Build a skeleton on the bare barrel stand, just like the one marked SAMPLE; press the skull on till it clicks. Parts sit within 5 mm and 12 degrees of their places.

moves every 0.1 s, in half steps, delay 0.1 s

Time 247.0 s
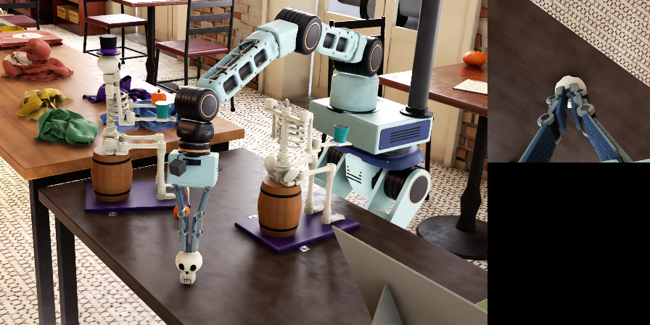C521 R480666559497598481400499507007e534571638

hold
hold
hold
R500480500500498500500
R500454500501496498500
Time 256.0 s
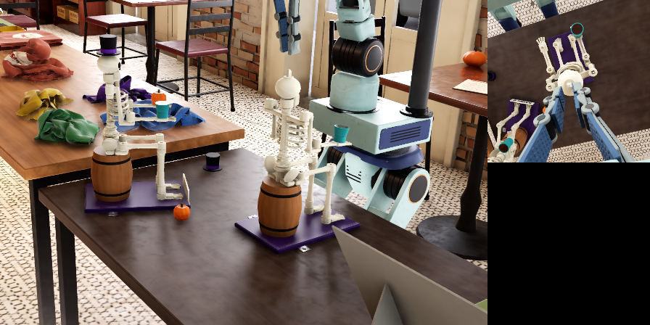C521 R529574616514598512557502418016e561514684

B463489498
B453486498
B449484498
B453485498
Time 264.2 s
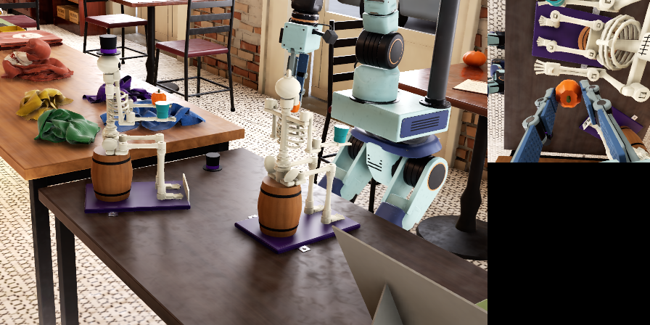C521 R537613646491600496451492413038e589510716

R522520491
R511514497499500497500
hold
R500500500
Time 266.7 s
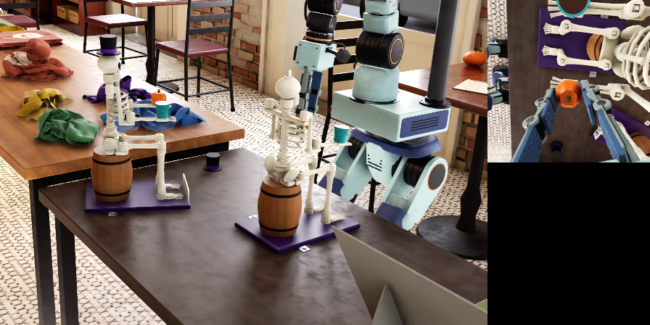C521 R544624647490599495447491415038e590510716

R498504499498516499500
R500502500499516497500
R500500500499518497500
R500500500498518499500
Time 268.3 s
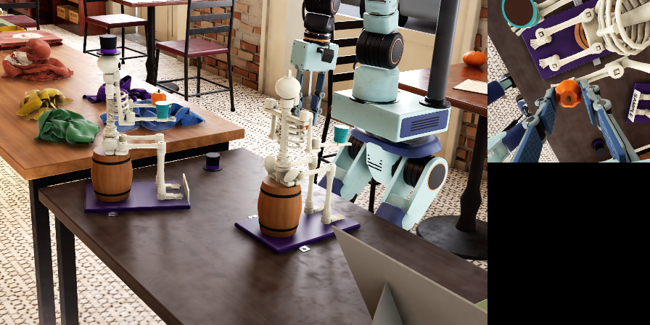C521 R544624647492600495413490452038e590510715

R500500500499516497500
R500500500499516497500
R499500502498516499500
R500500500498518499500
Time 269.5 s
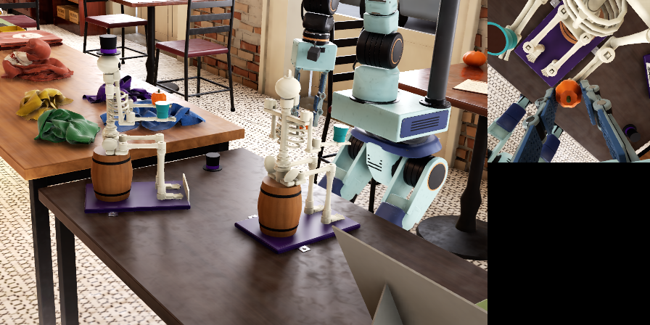C521 R544624647493600495401493488038e590511715

R500500500500516500500
R499500502498516499500
hold
R500500500500498500500
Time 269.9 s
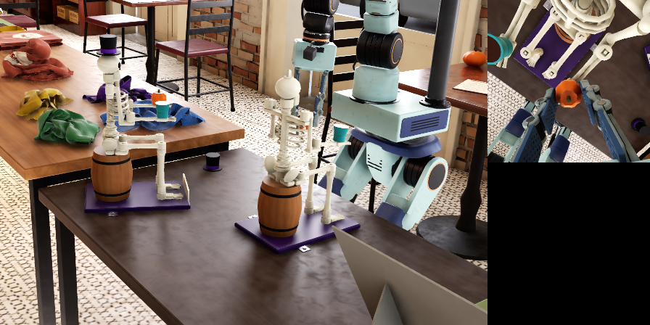C521 R544624647493600495400493498038e590511715

hold
hold
hold
hold
R502502501503480499500
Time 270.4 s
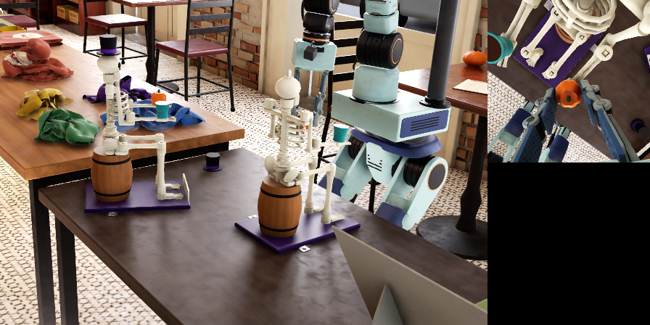C521 R544624647493600495400493497038e590511715

R504502502504464500500
R504506502504474502500
R503506499
hold
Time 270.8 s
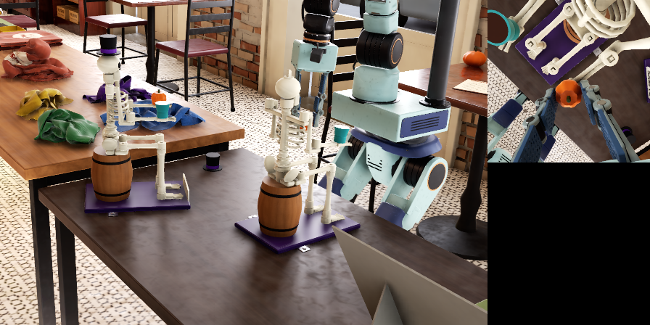C521 R544625648493600496402492479038e590511715

R500502500
hold
hold
R500500500500500500510
R500500500500500500509
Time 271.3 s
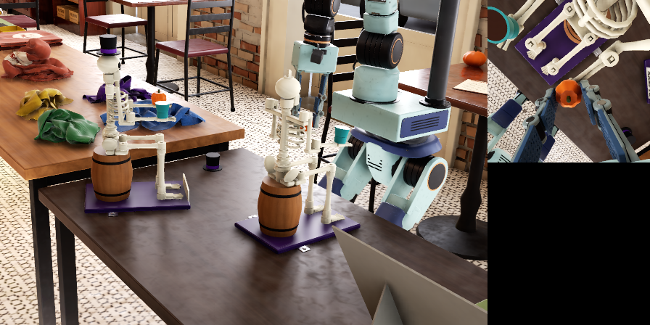C521 R544625648493600496402492479039e590511714

hold
hold
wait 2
R500484500
R501470503
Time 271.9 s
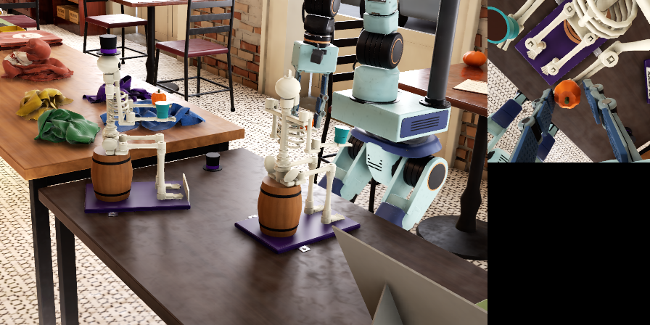C521 R544625648493600496402492479047e590511714

R498468508
R494474512500502500503
R486482518500504500500
R481490528501506498512
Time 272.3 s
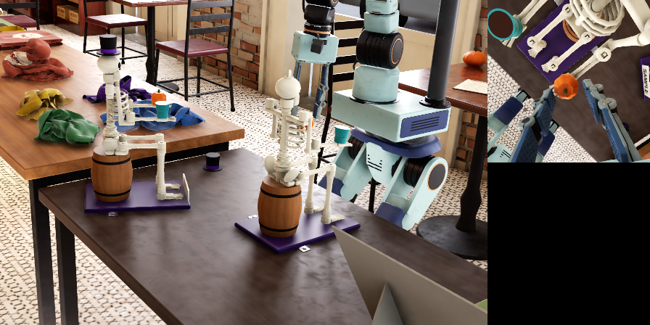C521 R544619649493600496402492480048e592510718

R466504545501512498500
R452514563501518498500
R441528575501524498500
R436538582501530498500
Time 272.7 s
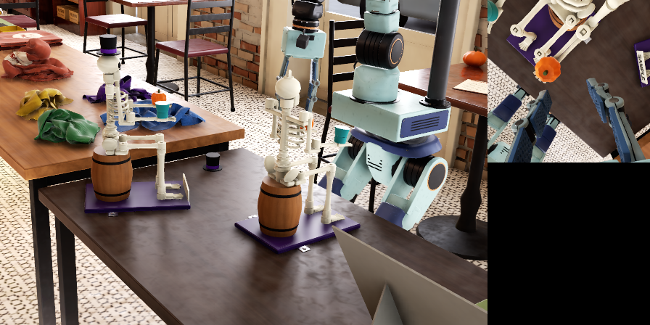C521 R536619659493600497401493489060e592509720

R434544585501536498500
R434544585501538498500
R435546583502538496500
R436548582501538498500
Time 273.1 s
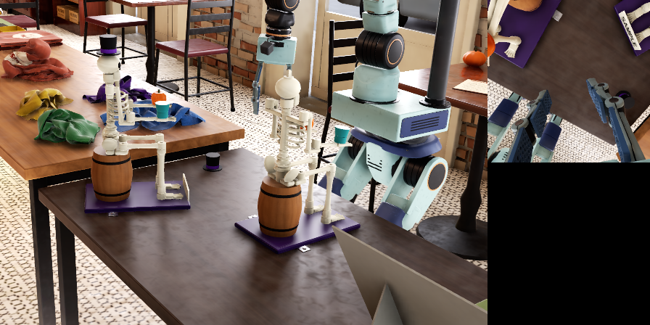C521 R522628677495600499401495514060e586510720

R435550583503540499500
R436550582501540498500
R434554581501538498500
R437556580501536498500
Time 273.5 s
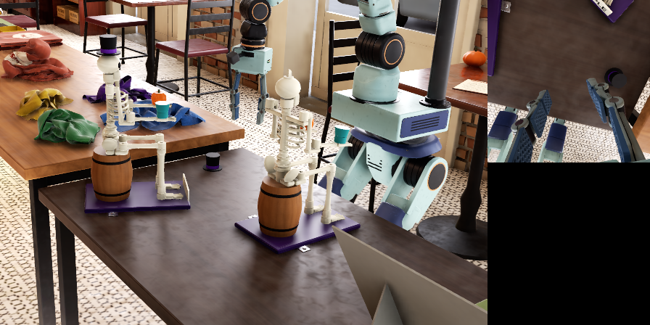C521 R508639695498600500410498543060e574514717

R438558576500534500500
R439560575500530500500
R445560568500524500500
R454560559500520500500
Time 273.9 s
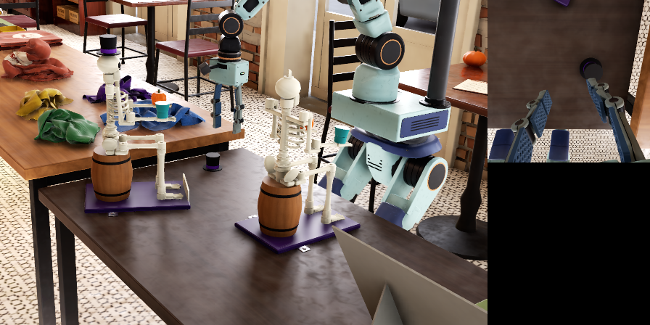C521 R494652712500600500423500564060e558522717

R469552538499512502500
R482542522
R493522510
R499506502502500501500
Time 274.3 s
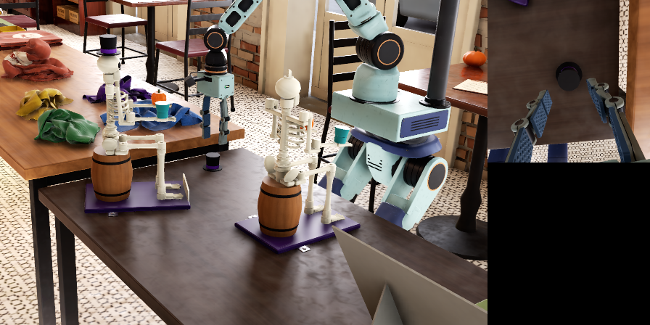C521 R487663721500600500430501571060e547529719

hold
hold
R499520497
R499542493499500502500
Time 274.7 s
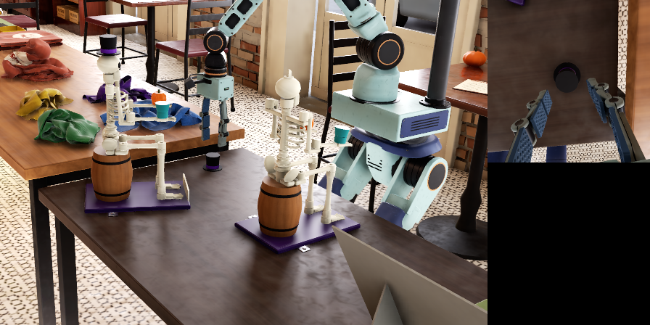C521 R487664721500600500430500571060e547530718

R497552492
R498548495
R500538500
R500528500
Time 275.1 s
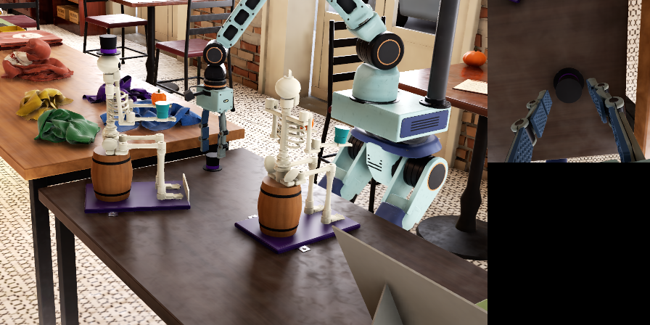C521 R486674720500600500430500571060e541535718

hold
R500504500
R500500500
R500500500500500500476
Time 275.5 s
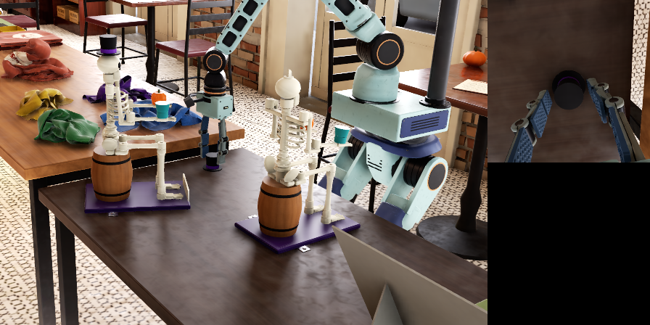C521 R486677720499600500430500571060e539537718

hold
hold
hold
hold
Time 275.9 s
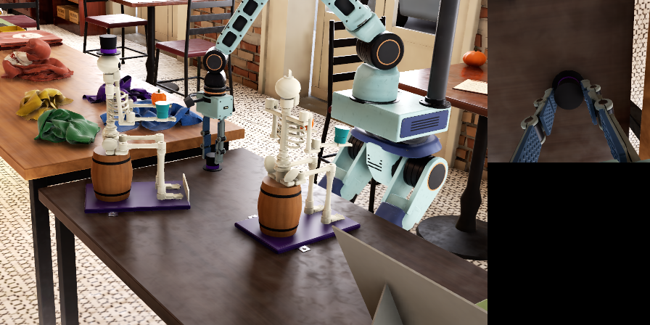C521 R486677720499600500430500571040e539537718

hold
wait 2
R501480498e513488493
R503458495500498500500e527476491
R507434477500492500500
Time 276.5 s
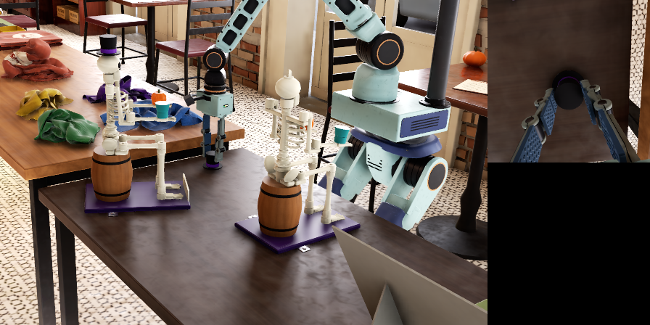C521 R486675720499600500430500571039e540536717

R514420460500488500500
R519412440500484500500
R523412429501480498500
R527412422501476498500
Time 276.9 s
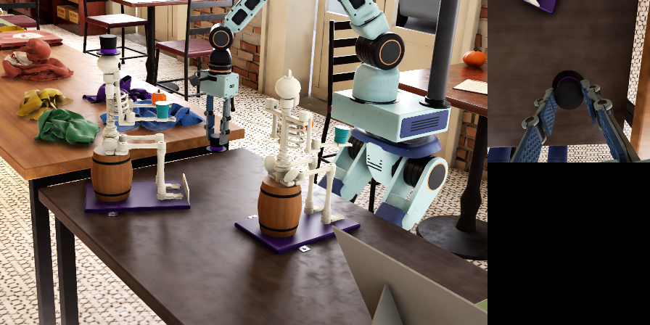C521 R490657710498600500423499564039e552527715

R529414418499474497500
R528414415498472499500
R527418417500470500500
R528418415501468498500
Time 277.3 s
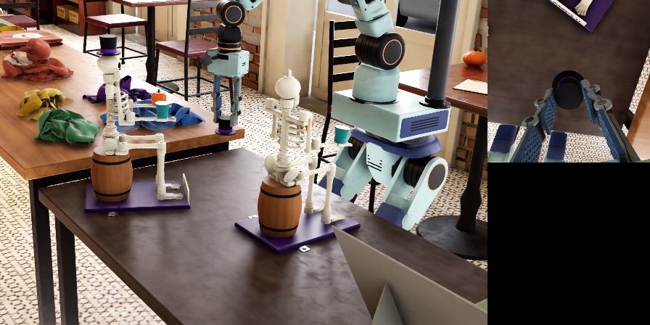C521 R496638692498600500412499547039e565519714

R528420415499468497500
R526420414499468497500
R529420414500466500500
R529422414500466500500
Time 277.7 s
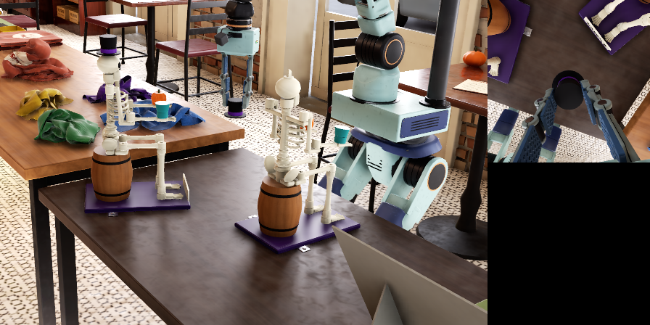C521 R502620674499600500403499524039e573516713

R528422415498468499500
R527422413499468497500
R528420411499468497500
R529426414500470500500
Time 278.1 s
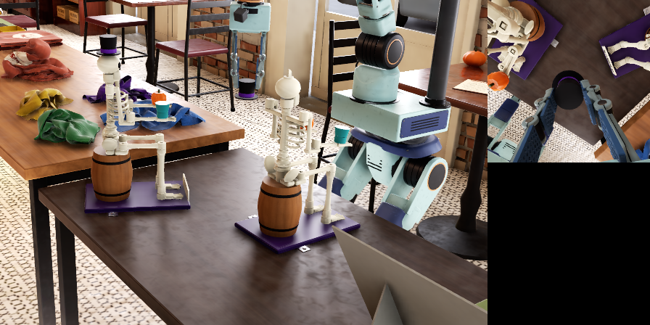C521 R508602655500600500400500499039e576515710

R529426414500470500500
R528426411500472500500
R529428409498474499500
R529430409498476499500
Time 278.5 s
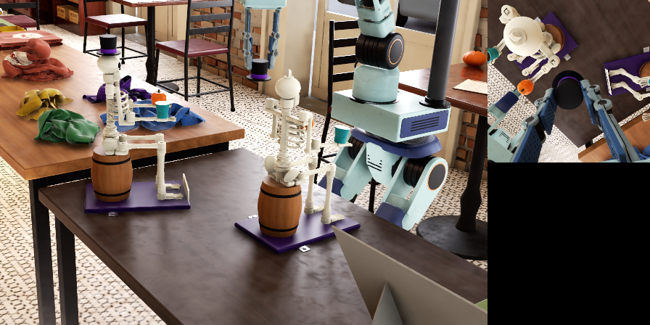C521 R515586636499600500402500478039e574519703

R526436414500480500500
R521454428501486498500
R518470444501492498500
R512488459498496499500
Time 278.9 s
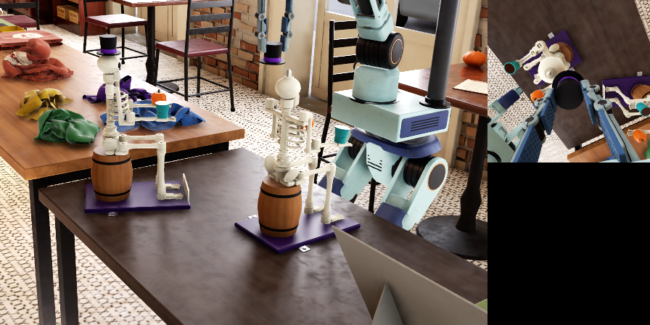C521 R520573619500600501406500465039e569528689

R509500469
R504504484
R501502494500500500500
hold
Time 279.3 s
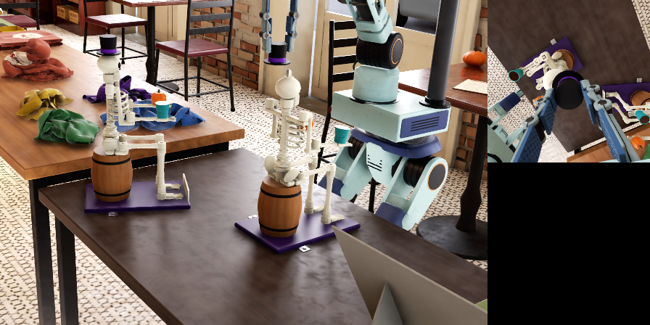C521 R522573614500600500407500464039e567534683

hold
R511502505
R525504513
R533506515499502502500
R529510513
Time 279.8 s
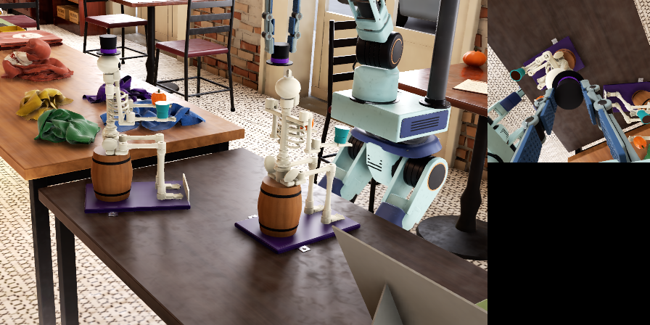C521 R525573615500600500407500464039e570530685

R518514509
R509516505
R504514502
R500510500
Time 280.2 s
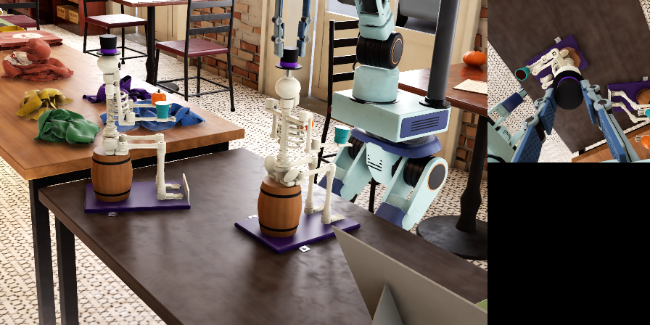C521 R529576617499600500406499465039e574525691

R500506500
R500506500
R500504500
hold
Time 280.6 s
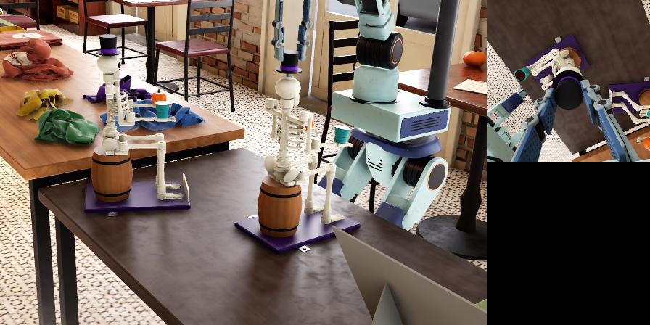C521 R529578617500600500406500465039e574524691

hold
R498504499502504501500
R498504499502510501500
R498502499500516500500
R498504499500518500500
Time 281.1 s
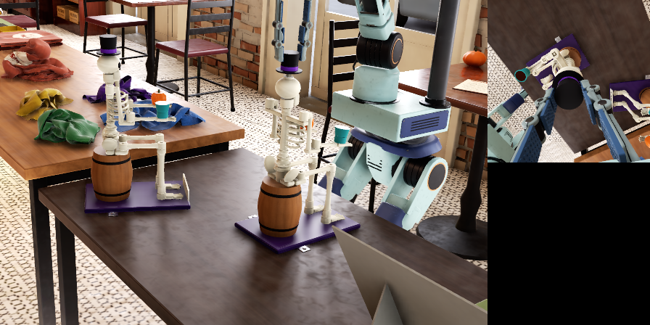C521 R529578617500600500405500468039e574525690

R498504499499516502500
R498504499499516502500
R498504499500516500500
R498504499500516500500
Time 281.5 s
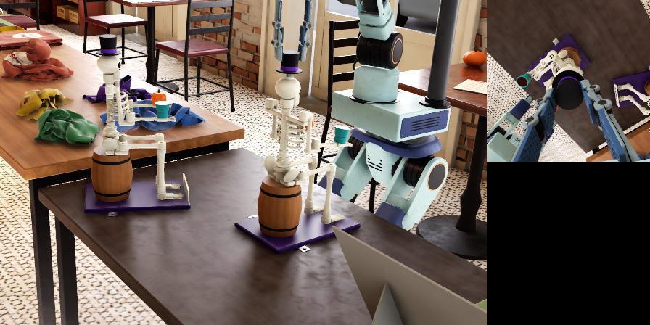C521 R529578617499600500402499480039e575524691

R498502499500518500500
R498504499500518500500
R498504499502516501500
R498504499502516501500
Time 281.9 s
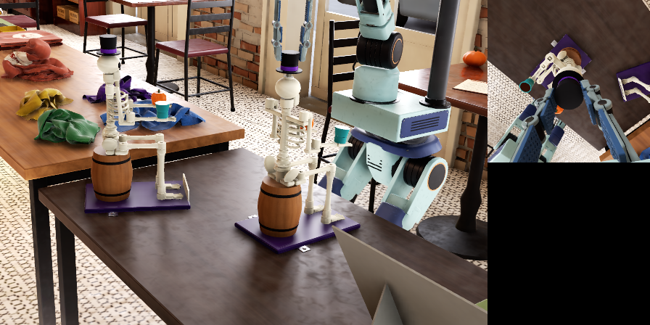C521 R529578617500600500400500493039e575525690

R498502499500516500500
R498502499500518500500
R498504499500518500500
R498504499500516500500
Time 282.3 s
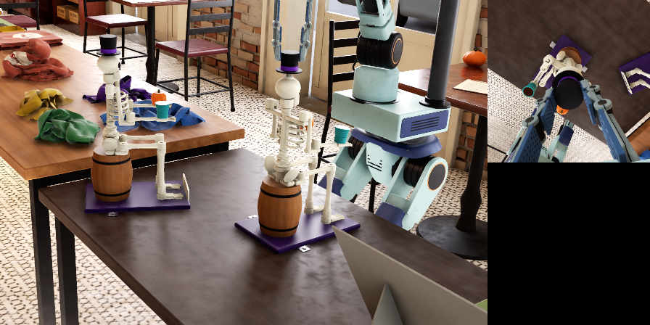C521 R529578617500600500400500505039e575525690

R498502499499516502500
R498502499499516502500
R498504499500516500500
R498504499500518500500
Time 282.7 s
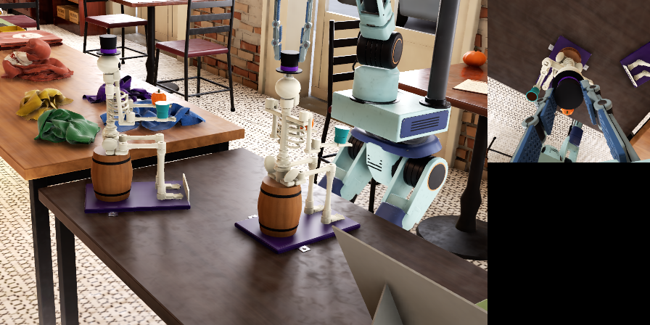C521 R529578617500600500402500517039e576525690

R498502499500518500500
R498502499500516500500
R498504499500516500500
R498504499499516502500
